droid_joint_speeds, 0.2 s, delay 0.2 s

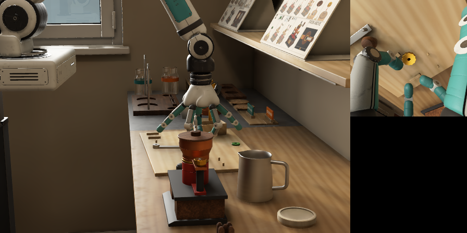R joints 2 38 112 0 29 85, 543 -14 76, 0 0 -100, 7 -100 0, 42, tips 0 -29 132, 113 -36 129, 17 24 132, -17 24 132, -113 -37 129. Torso joints 761. Base. Camera 471 -1559 488, 0 97 -22, 100 0 -1

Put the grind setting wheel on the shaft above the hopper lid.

[0.04, 0.31, -0.11, 0.13, -0.19, -0.20, 0.73, 0.000, 0.000, 0.000, 0.000, 0.000, 0.000, 0.000, 0.000, 0.000, 0.000, 0.000, 0.000, 0.000, 0.000, 0.000, 0.000, 0.000, 0.000, 0.00]
